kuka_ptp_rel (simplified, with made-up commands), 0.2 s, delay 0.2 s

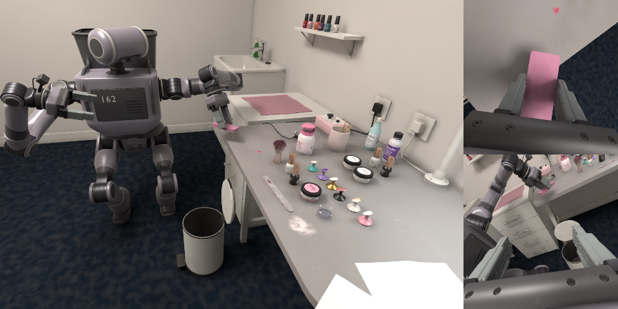R joints 59 24 -20 104 -72 83 -9, 410 -57 905, -9 96 -27, 96 1 -27, 94. L joints 129 79 -104 120 -101 98 83, 413 424 807, 42 27 -87, 70 -71 11, 45. Torso joints 75. Camera 1355 181 1229, -83 24 -50, 26 97 4

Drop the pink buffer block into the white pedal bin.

R: PTP_REL {A1 0.06, A2 -0.02, A3 -0.02, A4 -0.04, A5 0.00, A6 0.01, A7 0.02}
L: PTP_REL {A1 -2.55, A2 -7.88, A3 -2.95, A4 0.77, A5 0.61, A6 -0.77, A7 16.18}
L: GRIP(42.8)
